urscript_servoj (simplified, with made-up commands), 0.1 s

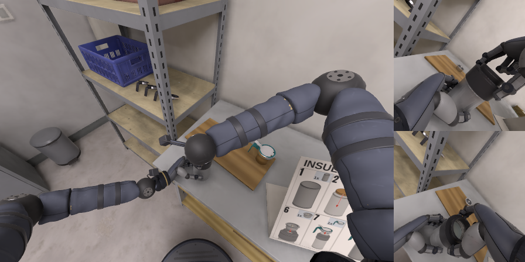R joints 96 18 -110 124 -126 94 -51, 431 -40 138, 0 1 -100, 94 -33 0, 70, tips 14 3 124, 24 88 125, 6 88 125, -10 43 56, -22 42 51. L joints 42 42 -92 101 83 19 48, 430 -33 50, -11 -97 -19, -99 11 0, 63, tips 15 -9 124, 21 -87 125, 4 -87 125, -12 -87 122, -28 -82 109. Torso joints 756. Camera 128 -3 616, 67 -3 -74, -5 -100 0
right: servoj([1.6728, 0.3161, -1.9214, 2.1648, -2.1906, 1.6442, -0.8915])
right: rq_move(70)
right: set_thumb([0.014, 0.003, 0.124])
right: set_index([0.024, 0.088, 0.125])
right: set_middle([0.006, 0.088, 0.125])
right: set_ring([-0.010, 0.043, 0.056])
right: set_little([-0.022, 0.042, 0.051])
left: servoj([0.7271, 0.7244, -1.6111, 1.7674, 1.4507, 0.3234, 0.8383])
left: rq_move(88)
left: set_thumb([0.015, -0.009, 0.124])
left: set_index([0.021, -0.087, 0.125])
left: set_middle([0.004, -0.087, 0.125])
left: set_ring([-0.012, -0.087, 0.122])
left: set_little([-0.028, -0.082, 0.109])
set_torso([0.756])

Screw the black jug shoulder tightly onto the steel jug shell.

right: servoj([1.6716, 0.2110, -1.9105, 2.0532, -2.0093, 1.7761, -0.6167])
right: rq_move(110)
right: set_thumb([0.019, 0.050, 0.114])
right: set_index([0.022, 0.063, 0.124])
right: set_middle([0.006, 0.065, 0.120])
right: set_ring([-0.011, 0.043, 0.055])
left: servoj([0.4406, 0.7005, -1.3075, 1.8353, 1.8217, 0.2716, 0.3042])
left: rq_move(127)
left: set_thumb([0.018, -0.057, 0.110])
left: set_index([0.020, -0.060, 0.121])
left: set_middle([0.004, -0.071, 0.122])
left: set_ring([-0.012, -0.079, 0.122])
left: set_little([-0.027, -0.082, 0.109])
